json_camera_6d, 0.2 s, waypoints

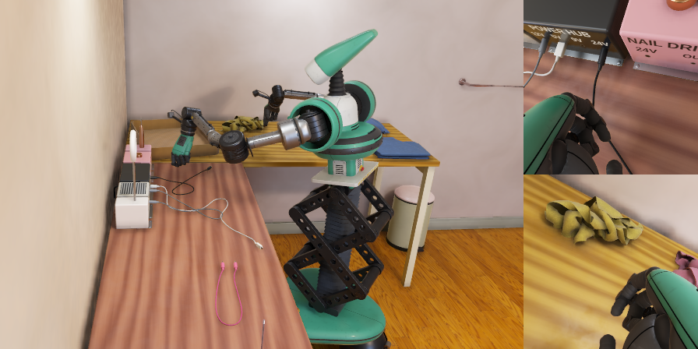R 14 -247 2580, -23 90 37, -2 -39 92, 12, tips 17 28 106, 18 66 108, 6 44 74, -10 40 66, -21 39 59. L -333 -50 2184, 9 69 72, 50 -66 56, 12, tips 18 -28 106, 18 -66 108, 6 -44 74, -10 -40 66, -22 -39 60. Base. Camera 893, 7 -92 -38
{"right": {"position": [0.014, -0.247, 2.580], "rotation": [-0.972, -0.206, -0.111, -0.023, -0.387, 0.922], "gripper": 0.012, "thumb": [0.017, 0.028, 0.106], "index": [0.018, 0.066, 0.108], "middle": [0.006, 0.044, 0.074], "ring": [-0.010, 0.040, 0.066], "little": [-0.021, 0.039, 0.059]}, "left": {"position": [-0.333, -0.050, 2.184], "rotation": [-0.858, -0.313, 0.407, 0.505, -0.657, 0.560], "gripper": 0.012, "thumb": [0.018, -0.028, 0.106], "index": [0.018, -0.066, 0.108], "middle": [0.006, -0.044, 0.074], "ring": [-0.010, -0.040, 0.066], "little": [-0.022, -0.039, 0.060]}, "base": [0.000, 0.000, 0.000]}

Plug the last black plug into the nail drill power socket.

{"right": {"position": [0.014, -0.247, 2.579], "rotation": [-0.972, -0.212, -0.101, -0.013, -0.384, 0.923], "gripper": 0.011, "thumb": [0.017, 0.028, 0.106], "index": [0.017, 0.066, 0.108], "middle": [0.006, 0.044, 0.074], "ring": [-0.010, 0.040, 0.066], "little": [-0.021, 0.039, 0.059]}, "left": {"position": [-0.307, -0.058, 2.216], "rotation": [-0.621, -0.426, 0.658, 0.772, -0.478, 0.419], "gripper": 0.012, "thumb": [0.018, -0.028, 0.106], "index": [0.018, -0.067, 0.108], "middle": [0.007, -0.044, 0.074], "ring": [-0.010, -0.040, 0.066], "little": [-0.021, -0.039, 0.060]}, "base": [0.000, 0.000, 0.000]}
